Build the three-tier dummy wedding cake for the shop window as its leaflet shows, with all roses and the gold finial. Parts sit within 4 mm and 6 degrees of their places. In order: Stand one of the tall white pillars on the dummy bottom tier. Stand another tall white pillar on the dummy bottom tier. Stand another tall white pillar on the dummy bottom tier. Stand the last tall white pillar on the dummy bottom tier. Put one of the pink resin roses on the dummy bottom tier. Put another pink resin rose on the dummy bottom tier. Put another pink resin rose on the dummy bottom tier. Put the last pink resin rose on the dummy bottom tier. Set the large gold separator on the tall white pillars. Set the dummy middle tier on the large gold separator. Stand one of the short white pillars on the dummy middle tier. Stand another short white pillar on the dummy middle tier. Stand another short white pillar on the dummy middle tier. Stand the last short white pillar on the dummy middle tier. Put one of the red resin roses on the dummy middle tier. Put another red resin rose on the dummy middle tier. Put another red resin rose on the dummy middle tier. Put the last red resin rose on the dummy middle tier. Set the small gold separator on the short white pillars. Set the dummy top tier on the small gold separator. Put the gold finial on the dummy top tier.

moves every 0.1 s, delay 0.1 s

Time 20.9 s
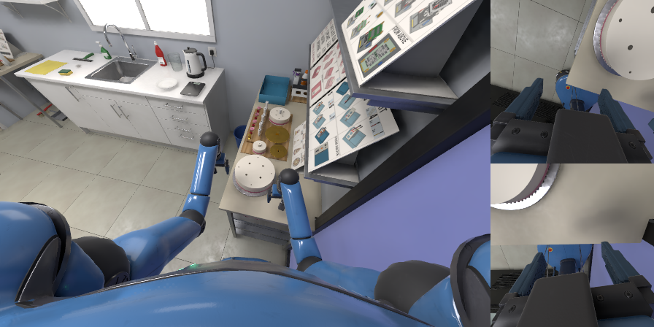C555 R544698329500600500600500494094e554654251 L466681362500600500600500494094e455645286

hold
B500502499
B501506495
B502512489
B503519483
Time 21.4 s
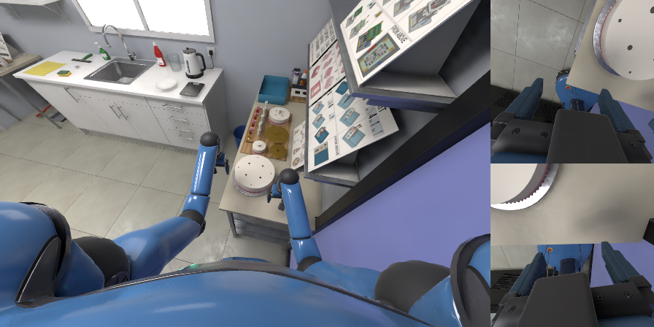C555 R543698329500600500600500494094e554654252 L465680362500600500600500494094e454645286

B504525478
B505531473
B506536469
B507542464
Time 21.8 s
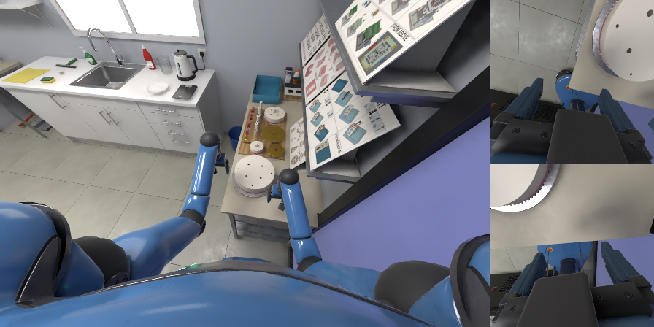C555 R544698329500600500600500494094e556654252 L466681362500600500600500494094e455645285

B508546460
B509550456
B510554452
B510558449
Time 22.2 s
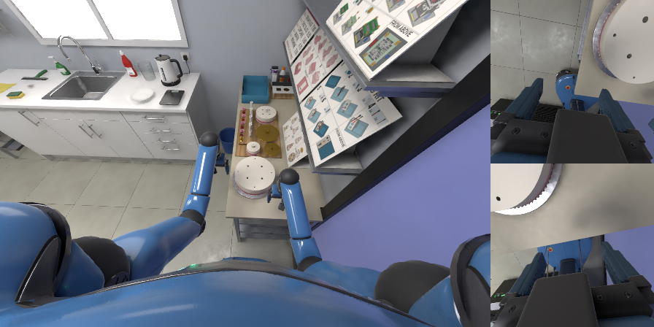C555 R544698329500600500600500494094e556654252 L466680362500600500600500494094e456645285

B511561447
B512563444
B513565442
B512566442
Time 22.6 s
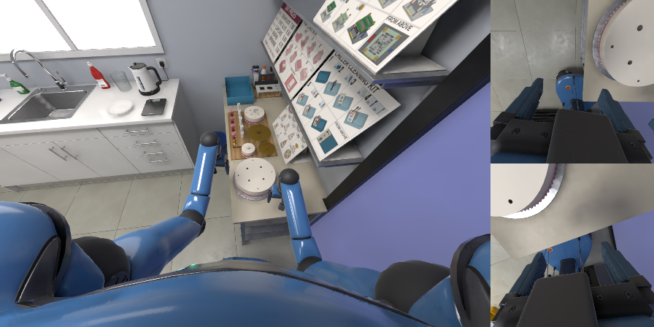C555 R544698329500600500600500494094e557654252 L466680362500600500600500494094e457645285

B513567441
B513566441
B513566441
B512566442
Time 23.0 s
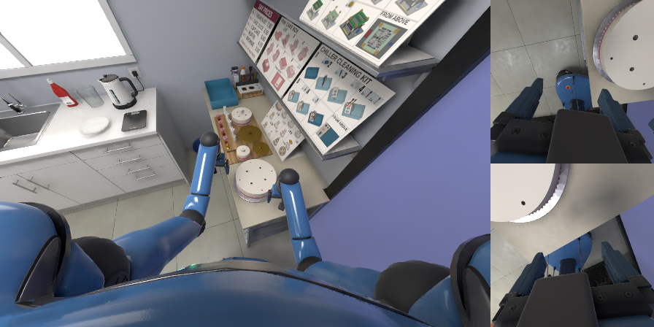C555 R544698329500600500600500494094e558654252 L466681362500600500600500494094e457645285

B512564444
B511561446
B511559448
B510556451
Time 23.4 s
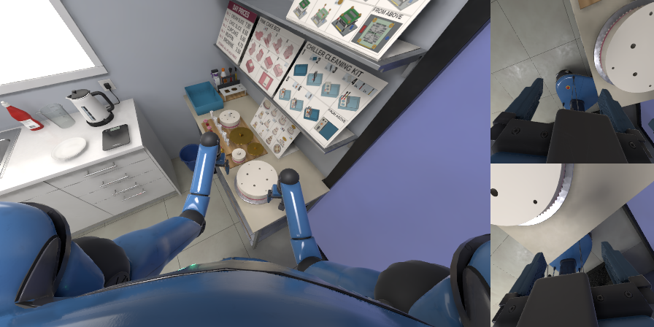C555 R544698329500600500600500494094e558654252 L466681362500600500600500494094e457645285

B509552454
B508548458
B507543462
B506538467
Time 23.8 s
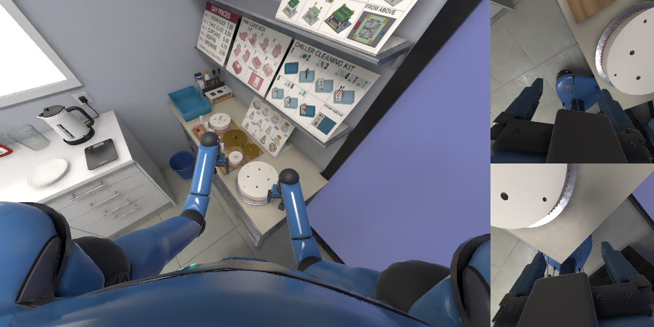C555 R544698329500600500600500494094e557654251 L466681362500600500600500494094e457645285

B505533471
B505527476
B504521481
B502515487
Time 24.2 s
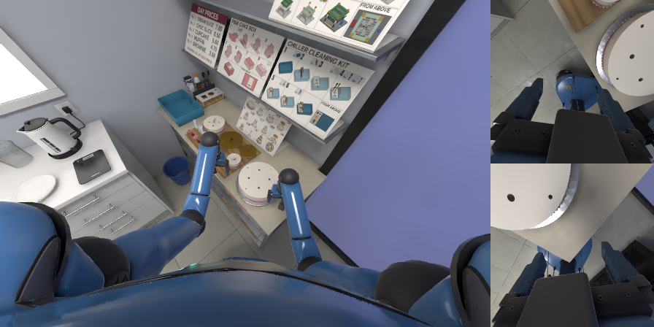C555 R544698329500600500600500494094e556654251 L466681362500600500600500494094e456645285

B501508493
B501504497
B502505495
B504512489
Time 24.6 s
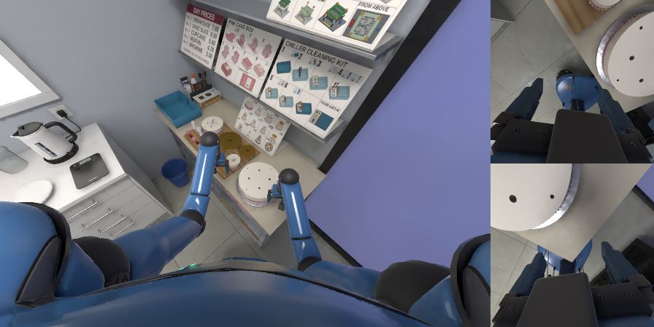C555 R544698329500600500600500494094e555654251 L466681362500600500600500494094e455645286

B508521482
B511529476
B514535470
B517541464
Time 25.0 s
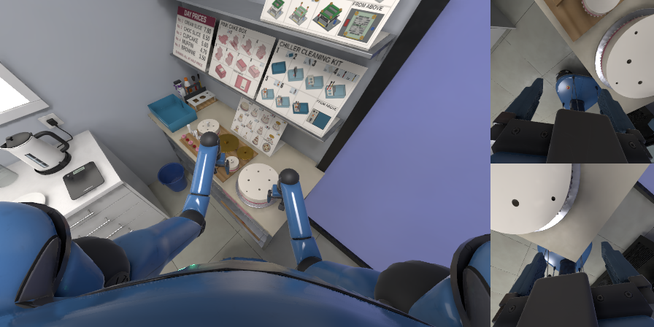C555 R543698329500600500600500494094e555654252 L465680362500600500600500494094e455645285

B520547459
B522552455
B524556451
B525559447
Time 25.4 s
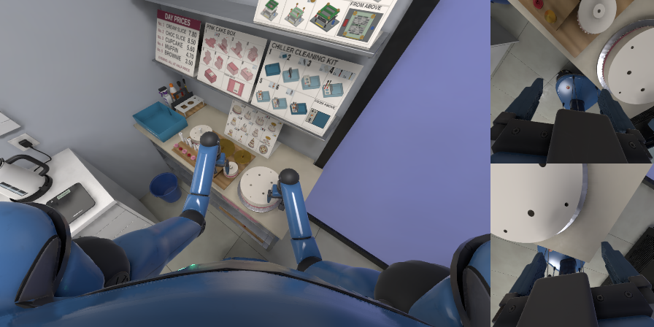C555 R544698329500600500600500494094e556654251 L465680362500600500600500494094e456645284

B526562445
B527563444
B528564444
B528563445
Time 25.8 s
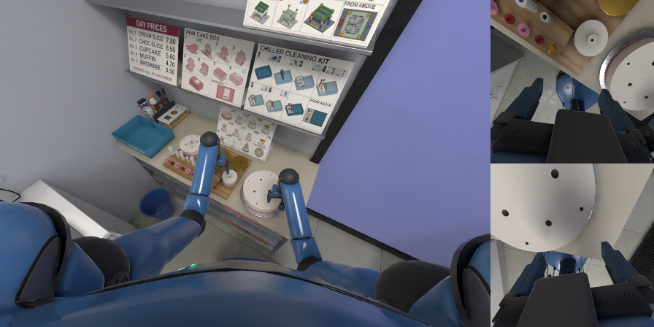C555 R544698329500600500600500494094e558654251 L466681362500600500600500494094e457645284

B527562445
B525559447
B524556450
B522552455
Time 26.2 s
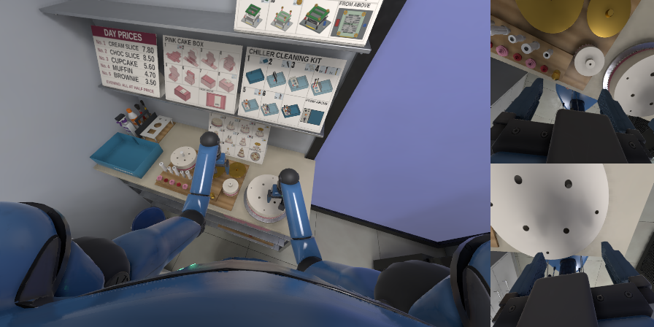C555 R544698329500600500600500494094e557654251 L466681361500600500600500494094e457645283

B519547459
B517541464
B514534470
B511528476
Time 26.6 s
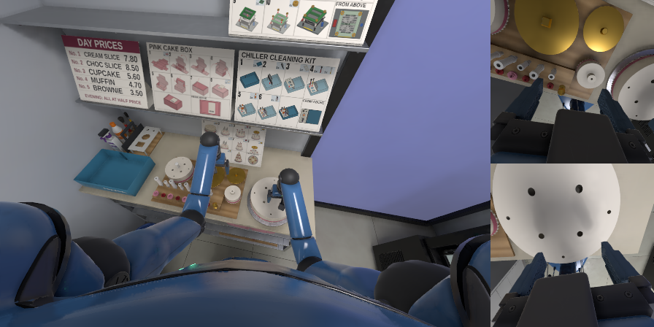C555 R544698329500600500600500494094e557654251 L466681362500600500600500494094e457645284

B508521482
B505512489
B502505495
hold
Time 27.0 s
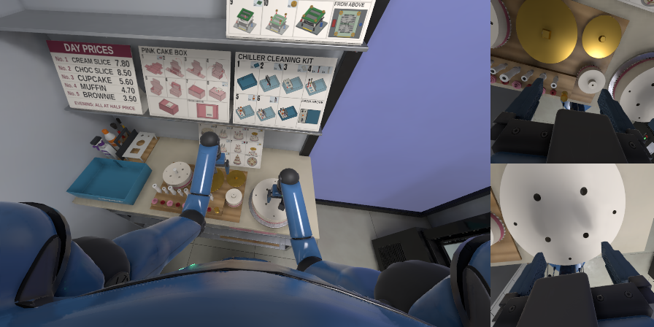C555 R544698329500600500600500494094e556654251 L466681361500600500600500494094e456645285

hold
hold
hold
hold
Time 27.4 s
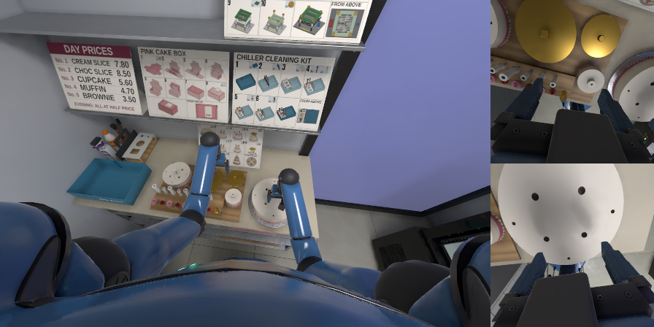C555 R544698329500600500600500494094e554654252 L466680362500600500600500494094e454645286

R504500500500499502500 L495502498501500500460
R511499500500498505500 L491505494503500500460
R520498499500497509500 L484509488507500500460
R528497498501496513500 L477513484510499499500
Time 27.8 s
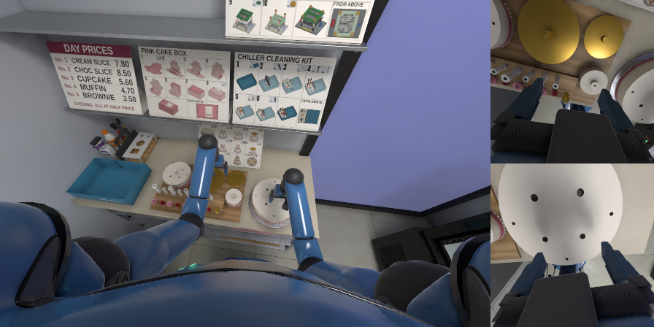C555 R547698329495600500600505496094e555654250 L463682360500600503600500494094e454646283

R534496498503495515500 L471517480512499499460
R536494498506495515500 L467519478513500499460
R536491497508495514500 L466520479514500499473
R535490496510496513500 L469520482514499500500
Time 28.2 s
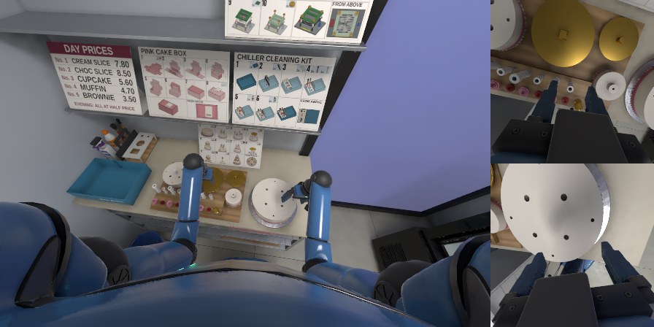C555 R562696329472596505596528504094e558654250 L450690351502598522600499494041e449653264

R535489495513496512500 L477523485510499500500
R535487494514496510500 L486525490505500500500
R535486493515497508500 L493521495
R534486492516498507500 L497514498
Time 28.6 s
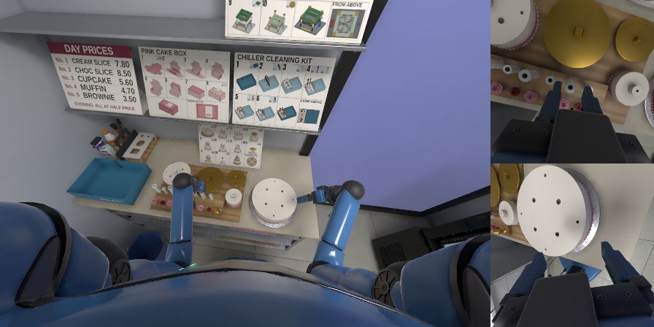C555 R578690326455587521589542517094e562654248 L441700346502594534600499495036e448655248

R532485490517499505500 L499507499
R531484489518499503500
R530483487518499502500
R530483486518500501500
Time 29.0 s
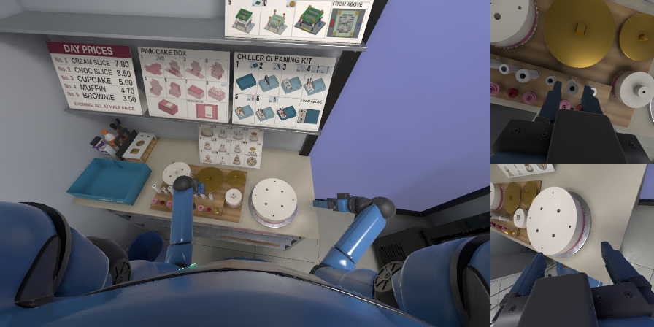C555 R592683322448575542585542531094e563654245 L440703345502594534600500495036e448655246

R530483485518501499500
R529483484517501497500
R527483482517502496500
R526483481517502495500
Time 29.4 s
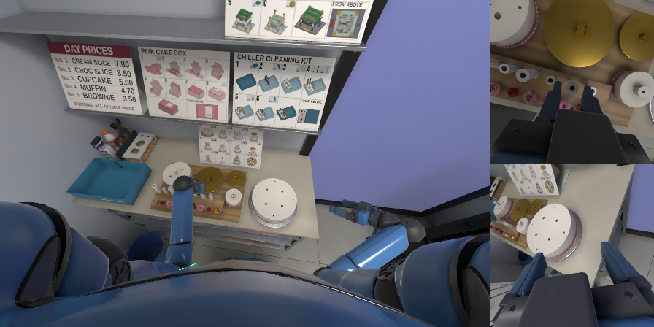C555 R605676315450562561586530540094e564654243 L440703345502594534600500495036e448655246

R525482480517502494500
R524482479516503494500 L500500500
R521484479515503493500
R518486481513503493500
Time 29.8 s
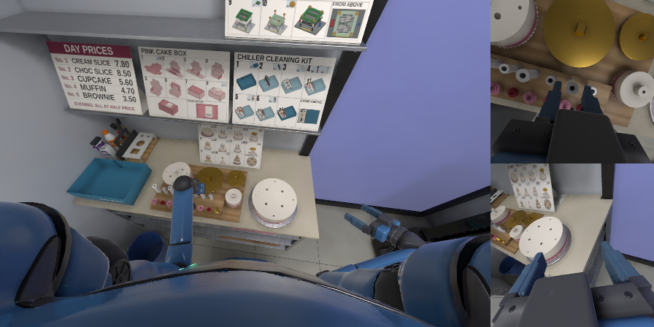C555 R616668305458548577590512542094e565654241 L441703345502594534600500495036e448655247

R513490486509502495500
R507494492505501497500
R503497497503501498500
hold
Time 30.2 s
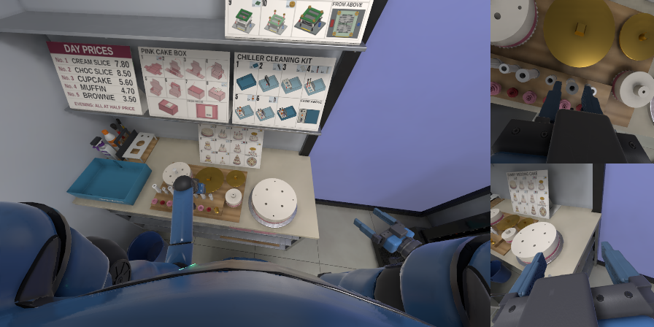C555 R621664300463541583592500540094e565654240 L441703346502594534600500495036e448655247

hold
L500504500501499500500
L501509500
L501516499
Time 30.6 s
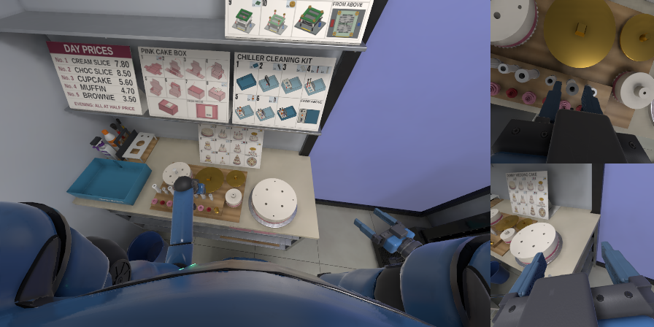C555 R621664300464541584592499540094e564654240 L441704345502594534600500496036e449655246

L500520500
L500517500
L500511500
L500506500
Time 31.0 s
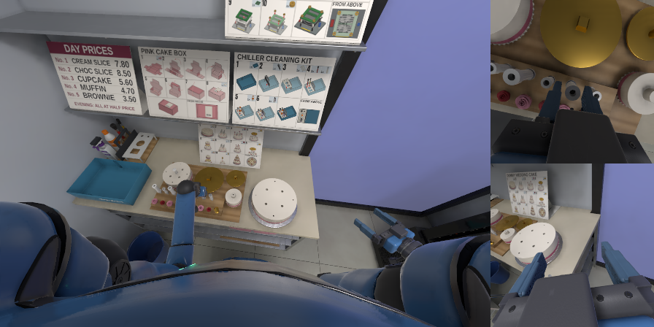C555 R621664300464541584592499540094e564654240 L441712345502594534600500496036e449655246

hold
hold
L500500499500500500464
hold
L500500500
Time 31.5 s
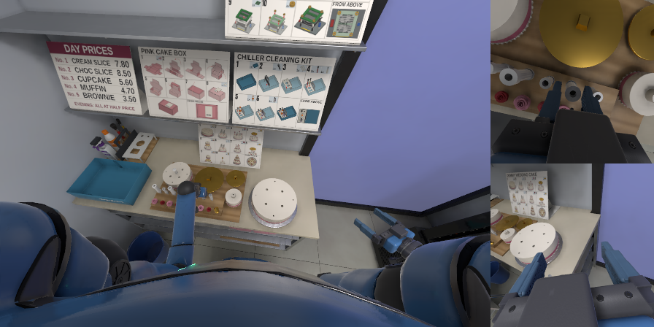C555 R621664300464541584592499540094e564654240 L441713345502594535600500496036e448655246

hold
hold
hold
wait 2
L500493500
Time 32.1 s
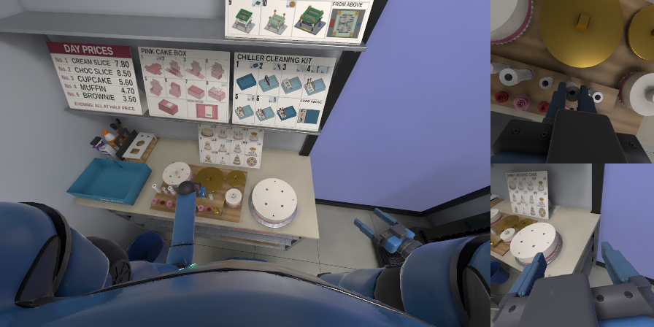C555 R621664300464541584592499540094e564654240 L441713345502594535600500496023e449655246

L500484500
L500470500
L502459500
L512455501
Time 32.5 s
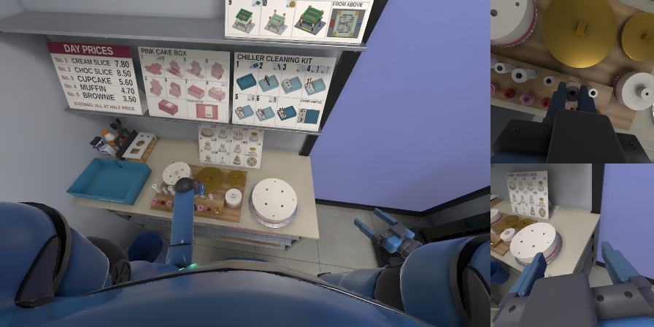C555 R621664300464541584592499540094e565654240 L441703345502594535600500496023e449655246

L525459501499502500500
L540473502499506500500
L551487503500510500500
L556494504500510500500
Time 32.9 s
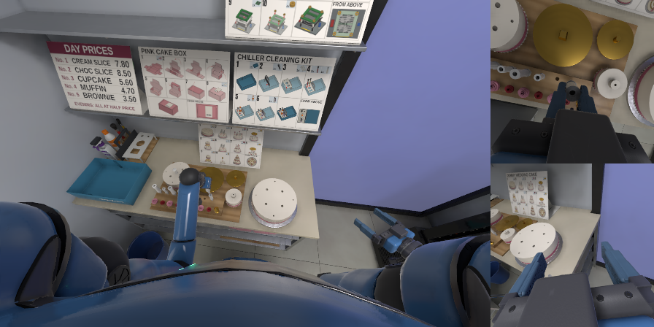C555 R621664300464541584592499540094e565654240 L454689346503594534599500490023e449654249

L557496503500510499500
L558497503500510499500
L558497503500509499500
L558497503500509499500
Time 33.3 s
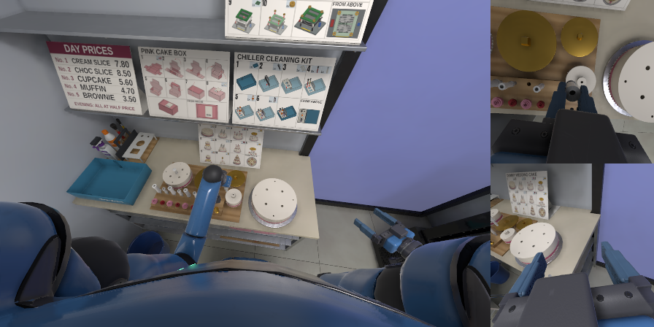C555 R621664300464541584592499540094e564654240 L479687348508594533597501475023e451654254

L558497502500509499500
L558497502500509499500
L558497503500509499500
L558497503500509499500
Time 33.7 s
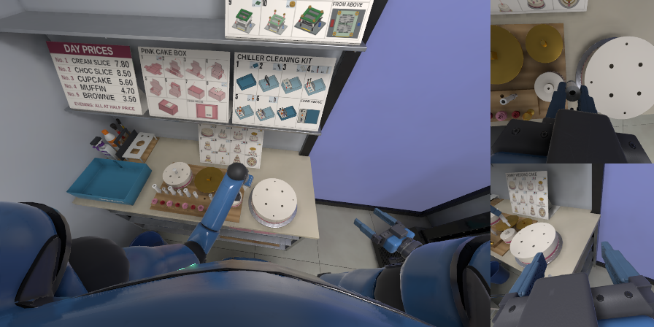C555 R621664300464541584592499540094e564654240 L504685349513594532593500463023e457653262

L558497502500509500500
L557496502500509500500
L557496503500509499500
L557497503500510499500
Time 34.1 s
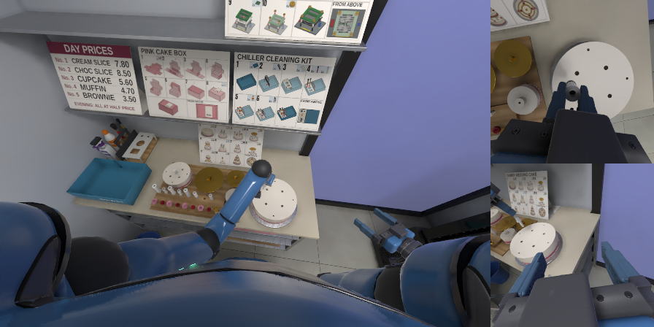C555 R621664300464541584592499540094e564654240 L529684350516594530587500451023e469649271

L555499502500510499500
L546509501500508499500
L535520501500505500500
L519521501
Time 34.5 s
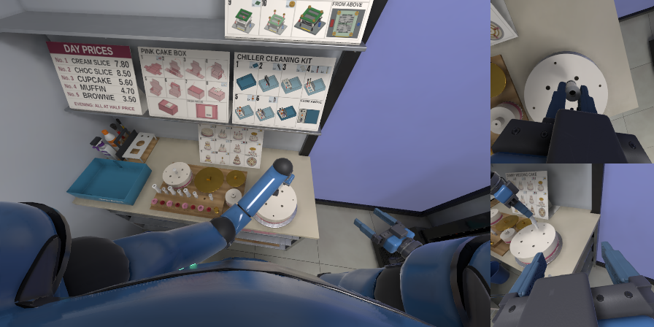C555 R621664300464541584592500540094e564654240 L551687351520594527580500440023e481642279

L506517501
L500510500
L499503499
hold
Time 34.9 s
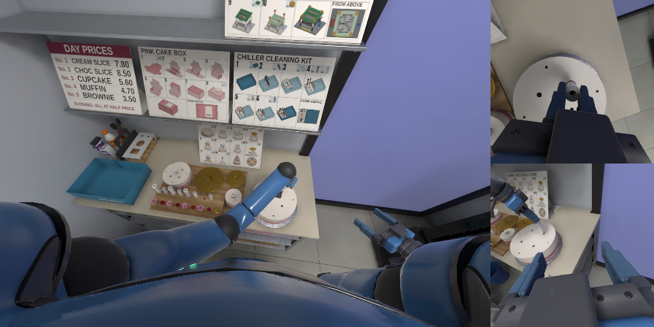C555 R621664300464541584592499540094e564654240 L554693351521594528580500440023e484640280

hold
L500502499
L500504498
L500507499
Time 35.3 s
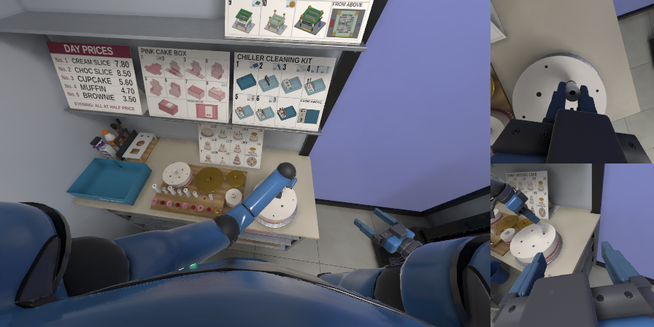C555 R621664300464541584592500540094e564654240 L554693351521594527580500440023e484640280

L500510500
L500514500
L499518499
L500517500
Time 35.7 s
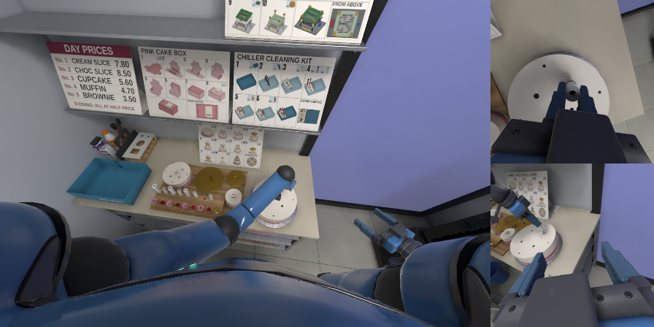C555 R621664300464541584592499540094e565654240 L554699351521594527580500440023e484640280

L500513500500500499513
L500506500
hold
hold
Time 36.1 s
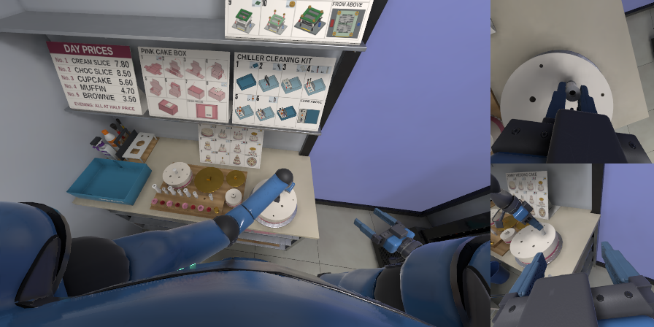C555 R621664300464541584592499540094e564654240 L554703351521594527580499440023e484640280

hold
hold
hold
L500500500
hold
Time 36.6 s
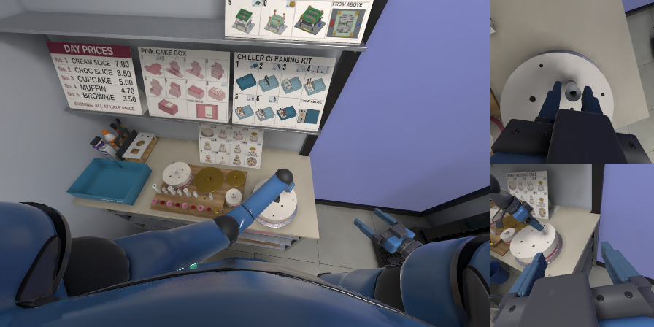C555 R621664300464541584592500540094e564654240 L554703351521594527580499440036e484640280

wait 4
L500499500
hold
hold
hold
L500494500
L500485500
L497473499
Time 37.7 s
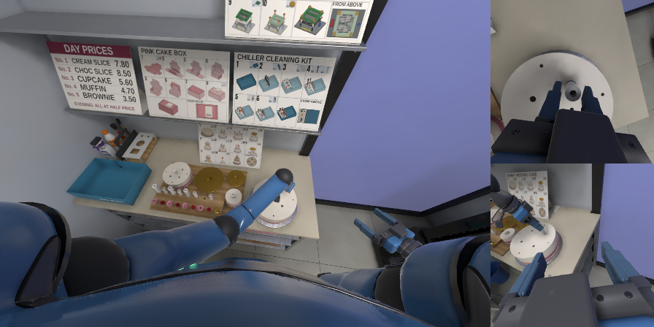C555 R621664300464541584592499540094e564654240 L554702351521594527580499440036e484640280

L491465499
L477469500500497501500
L461480500500494501500
L451491500500492500500
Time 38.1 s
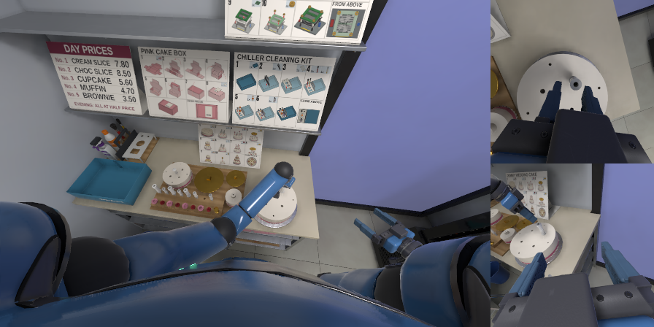C555 R621664300464540584592500540094e564654240 L549689351521594528581500441036e481642278

L446499500500492500500
L445503500500492500500
L445503499499492500500
L445503499499492501500
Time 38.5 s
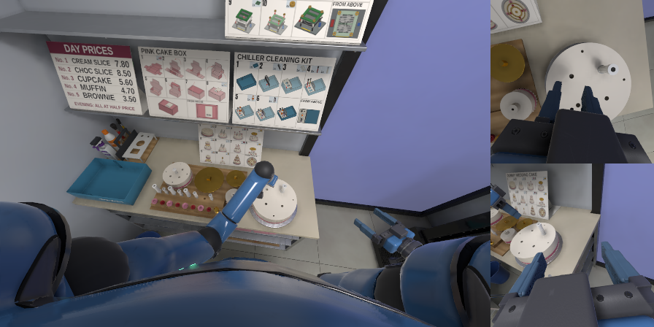C555 R621664300464540584592499540094e565654240 L527687350518594530587499451036e469649271

L446503500500492501500
L446503500500492501500
L446503499500492501500
L445503499500492500500
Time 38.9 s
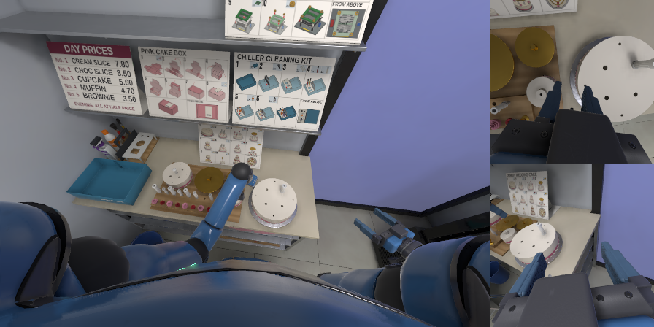C555 R621664300464540584592500540094e564654240 L503689350514594531592499461036e458652263

L446503499500492500500
L446502500500492501500
L446502500500492501500
L446503499500492501500
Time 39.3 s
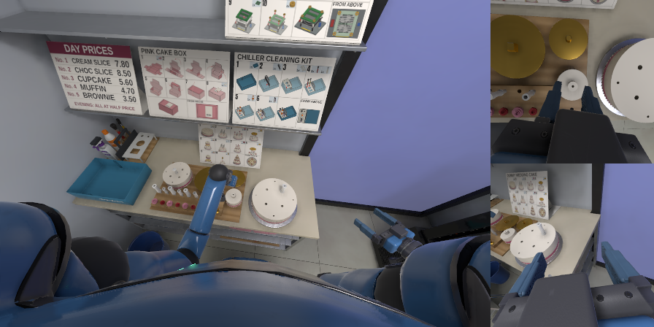C555 R621664300464540584592499540094e565654240 L479690350510594533596499472036e452654256

L446503499500492501500
L446502499500492501500
L446502499500492501500
L446503500500492501500
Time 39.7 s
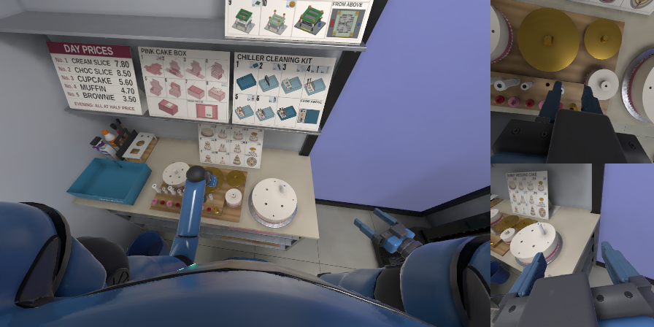C555 R621664300464540584592500540094e564654240 L456691349506594534599500484036e449654252

L446503500500492500500
L447503500500491500500
L450505500500490501500
L459515500500493501500
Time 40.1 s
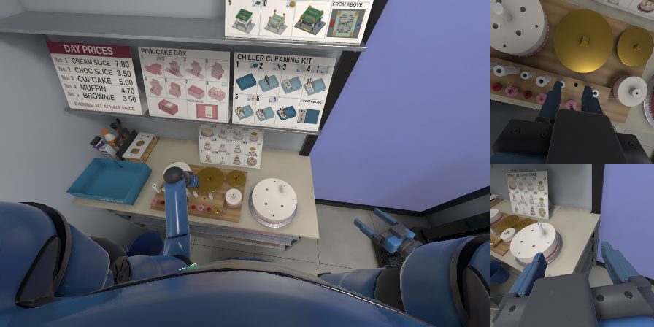C555 R621664300464540584592499540094e565654240 L432692349502594534600499496036e447654253

L470524500
L483523500
L494516500
L499508500
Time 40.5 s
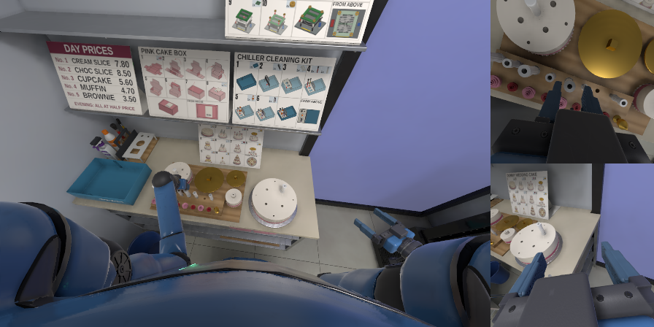C555 R621664300464541584592499540094e565654240 L419700349500594534600499502036e446654254

hold
hold
hold
L500505500
